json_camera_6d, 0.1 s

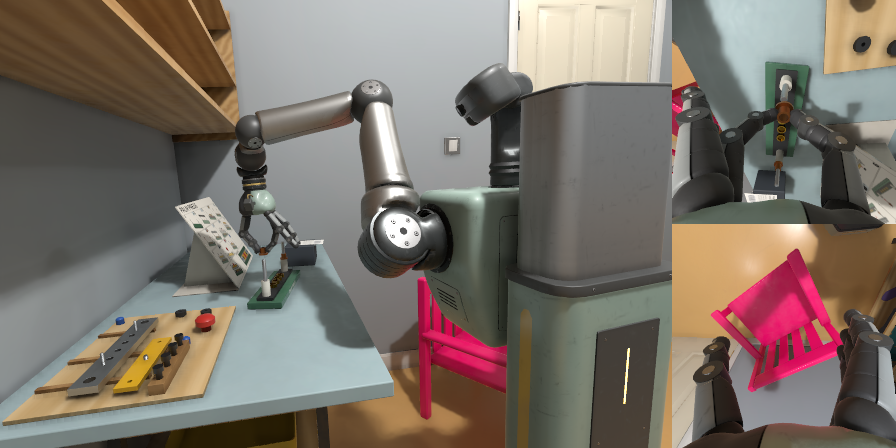R 637 -17 1200, 6 99 15, -96 9 -26, 126, tips 0 -75 145, 23 74 147, 0 74 147, -23 74 147. L -190 58 874, 10 99 14, -99 9 8, 11, tips 0 15 145, 23 -91 139, 0 -13 147, -23 -86 140. Base. Camera 338, -6 -99 -15
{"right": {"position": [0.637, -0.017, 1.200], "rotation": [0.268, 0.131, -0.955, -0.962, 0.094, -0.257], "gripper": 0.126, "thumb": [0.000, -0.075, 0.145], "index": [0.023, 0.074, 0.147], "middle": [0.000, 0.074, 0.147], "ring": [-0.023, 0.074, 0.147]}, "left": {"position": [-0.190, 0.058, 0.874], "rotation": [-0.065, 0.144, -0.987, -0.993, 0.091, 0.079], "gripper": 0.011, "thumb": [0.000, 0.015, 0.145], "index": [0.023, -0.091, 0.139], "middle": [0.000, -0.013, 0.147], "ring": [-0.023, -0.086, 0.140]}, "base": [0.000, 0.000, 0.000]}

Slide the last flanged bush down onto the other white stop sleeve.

{"right": {"position": [0.637, -0.017, 1.200], "rotation": [0.268, 0.132, -0.954, -0.962, 0.094, -0.257], "gripper": 0.126, "thumb": [0.000, -0.075, 0.145], "index": [0.023, 0.074, 0.147], "middle": [0.000, 0.074, 0.147], "ring": [-0.023, 0.074, 0.147]}, "left": {"position": [-0.189, 0.061, 0.869], "rotation": [-0.066, 0.144, -0.987, -0.993, 0.090, 0.079], "gripper": 0.000, "thumb": [0.000, 0.011, 0.143], "index": [0.023, -0.094, 0.136], "middle": [0.000, -0.006, 0.144], "ring": [-0.023, -0.086, 0.140]}, "base": [0.000, 0.000, 0.000]}
